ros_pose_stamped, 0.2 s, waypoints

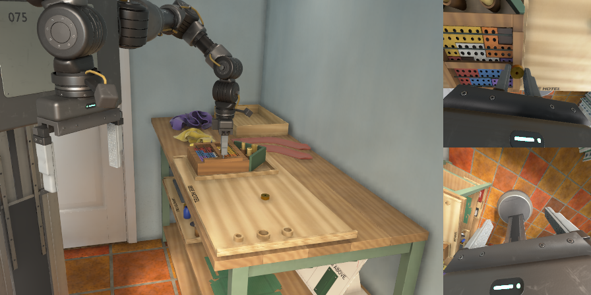R 367 -122 347, 0 0 -100, 0 -100 0, 110. L 129 640 117, 0 0 -100, 61 -79 0, 27. Base. Camera 858 -491 593, -52 79 -33, 83 56 3
right_pose: {position: {x: 0.3668, y: -0.1223, z: 0.3474}, orientation: {x: 1.000, y: 0.000, z: 0.000, w: 0.000}}
right_gripper: {position: 0.1100}
left_pose: {position: {x: 0.1289, y: 0.6403, z: 0.1172}, orientation: {x: 0.946, y: 0.324, z: 0.000, w: 0.001}}
left_gripper: {position: 0.0267}
base: {forward: 0.0000, left: 0.0000, turn_left: 0.000}

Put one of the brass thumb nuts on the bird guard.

right_pose: {position: {x: 0.3667, y: -0.1224, z: 0.3474}, orientation: {x: 1.000, y: 0.000, z: 0.000, w: 0.000}}
left_pose: {position: {x: 0.1289, y: 0.6395, z: 0.1160}, orientation: {x: 0.944, y: 0.329, z: 0.000, w: 0.001}}
left_gripper: {position: 0.0000}
base: {forward: -0.0002, left: 0.0000, turn_left: 0.000}
